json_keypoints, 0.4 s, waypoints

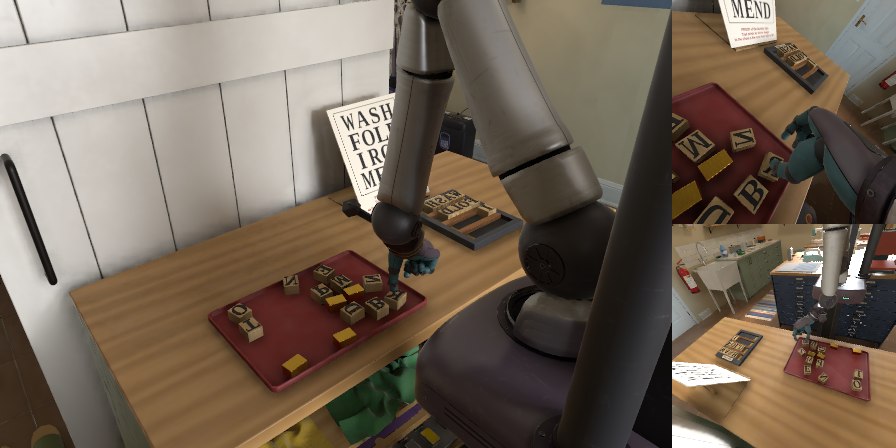R 413 -87 49, 17 4 -98, 27 -96 1, 22, tips 15 21 124, 15 73 125, 6 43 73, -10 40 66, -21 39 59. Base. Camera -162 502 636, 70 -52 -49, -62 -79 -3
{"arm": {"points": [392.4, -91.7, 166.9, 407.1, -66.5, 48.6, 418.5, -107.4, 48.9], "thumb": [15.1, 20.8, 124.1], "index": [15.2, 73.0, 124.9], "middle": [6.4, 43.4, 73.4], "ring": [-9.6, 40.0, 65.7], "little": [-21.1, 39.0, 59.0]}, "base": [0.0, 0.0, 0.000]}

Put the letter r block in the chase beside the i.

{"arm": {"points": [404.4, -63.6, 165.8, 398.5, -42.7, 45.7, 411.2, -85.7, 46.0], "thumb": [15.1, 18.8, 124.1], "index": [14.9, 73.4, 125.1], "middle": [6.4, 43.4, 74.8], "ring": [-9.6, 40.8, 66.2], "little": [-21.0, 39.7, 59.8]}, "base": [-0.1, -0.1, 0.000]}
